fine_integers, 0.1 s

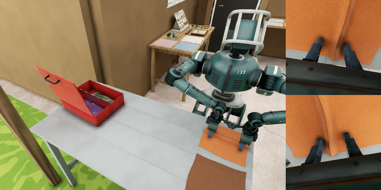R 354 24 13, 0 0 -100, 100 1 0, 47. L 354 193 13, 0 -1 -100, -100 -1 0, 47. Base. Camera 1143 58 833, -66 -45 -60, -55 84 -2
35411,2357,1338,22067,22354,5,4740,35358,19314,1342,22347,-22018,59,4725,0,0,0

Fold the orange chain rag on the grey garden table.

35422,2351,1137,22051,22353,-22,4341,35341,19416,1144,22327,-22008,43,4327,0,2,-1
